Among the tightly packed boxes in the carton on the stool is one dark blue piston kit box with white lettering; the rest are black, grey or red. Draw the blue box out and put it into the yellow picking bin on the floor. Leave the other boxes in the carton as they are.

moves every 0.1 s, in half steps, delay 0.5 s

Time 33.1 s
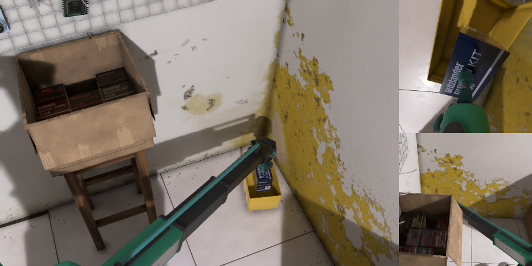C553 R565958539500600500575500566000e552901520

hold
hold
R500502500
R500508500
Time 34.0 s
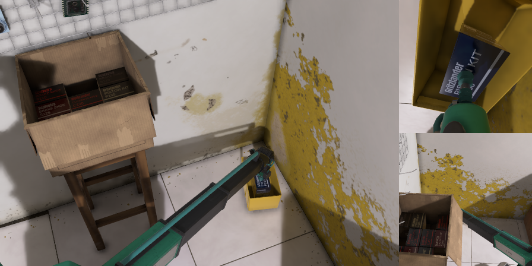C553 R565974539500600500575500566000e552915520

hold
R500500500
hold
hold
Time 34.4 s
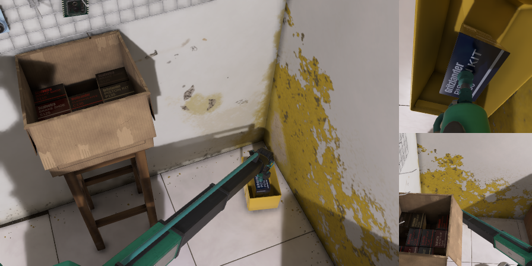C553 R565976539500600500575500566000e552917520

hold
R500502500500500500530
hold
hold
hold
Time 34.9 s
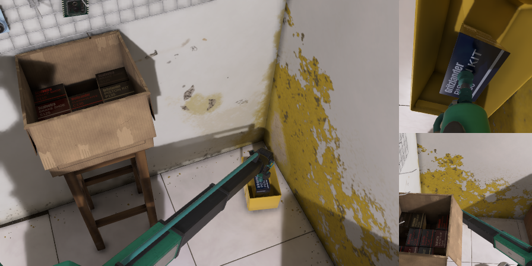C553 R565976539500600500575500566000e552917520

hold
hold
R500500500
R500492500499500503500
R500478500
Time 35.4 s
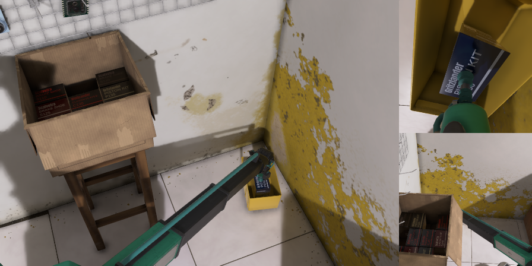C553 R565976539500600500575500566040e552917520

R500454500
R500430500
R500414500
R500404500
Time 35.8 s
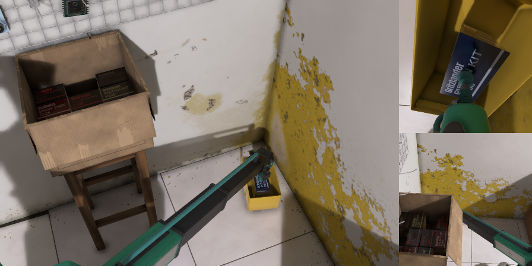C553 R565975539500600500575500566040e552916521

R500404500
R503412501
R500432500
R500456500
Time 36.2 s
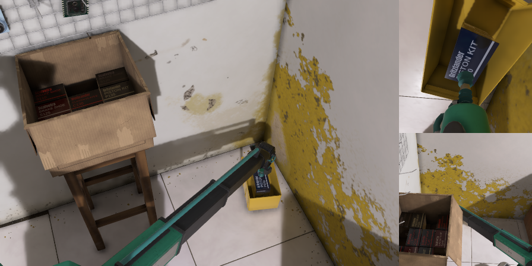C553 R565960539499600500575501566040e552903520

R500480500
hold
hold
hold
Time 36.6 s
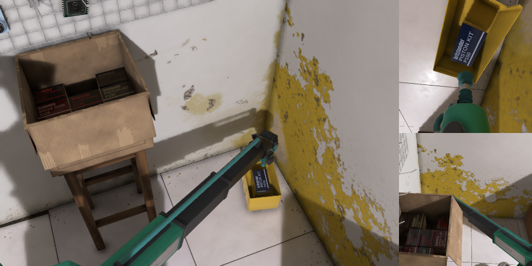C553 R565942539499600500575501566040e552888520

hold
hold
hold
hold
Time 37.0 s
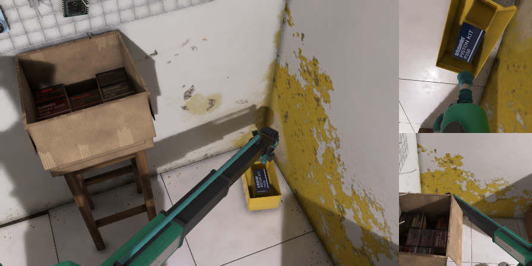C553 R565938539499600500575501566040e552882520

hold
hold
hold
hold
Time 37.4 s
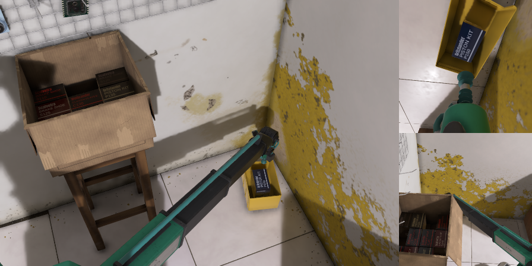C553 R565938539499600500575501566040e552883520

hold
hold
hold
hold
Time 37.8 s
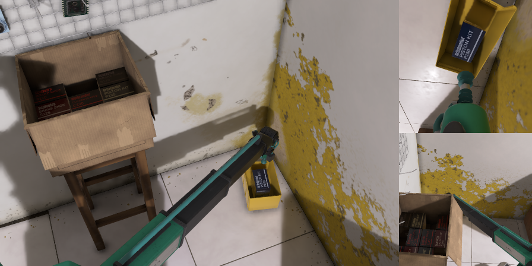C553 R565938539499600500575501566040e552883520

done
